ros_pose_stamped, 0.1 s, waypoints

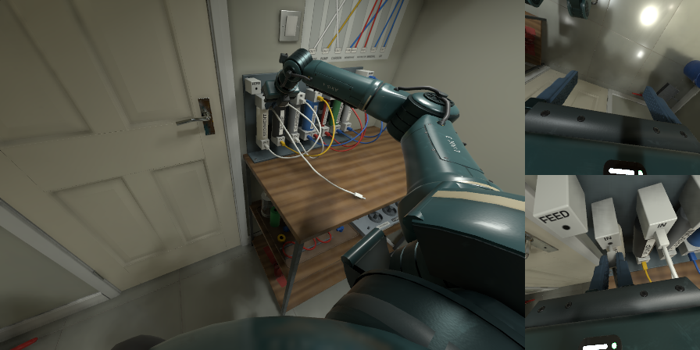R 645 -448 262, 73 -13 -67, -18 -98 -1, 13. L 301 378 210, 0 0 -100, 1 100 0, 110. Base. Head -34 38. Camera 101 -48 458, 65 -44 -61, -56 -83 0
right_pose: {position: {x: 0.6452, y: -0.4482, z: 0.2617}, orientation: {x: 0.910, y: -0.085, z: 0.404, w: 0.031}}
right_gripper: {position: 0.0135}
left_pose: {position: {x: 0.3009, y: 0.3785, z: 0.2098}, orientation: {x: 0.004, y: 1.000, z: -0.002, w: 0.001}}
left_gripper: {position: 0.1100}
base: {forward: 0.0000, left: 0.0000, turn_left: 0.000}
head: {pan: -0.591, tilt: 0.662}

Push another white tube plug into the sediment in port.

right_pose: {position: {x: 0.6541, y: -0.4493, z: 0.2617}, orientation: {x: 0.910, y: -0.085, z: 0.404, w: 0.031}}
right_gripper: {position: 0.0004}
left_pose: {position: {x: 0.3014, y: 0.3786, z: 0.2099}, orientation: {x: -0.001, y: 1.000, z: -0.001, w: 0.000}}
base: {forward: -0.0001, left: 0.0001, turn_left: 0.000}
head: {pan: -0.579, tilt: 0.657}
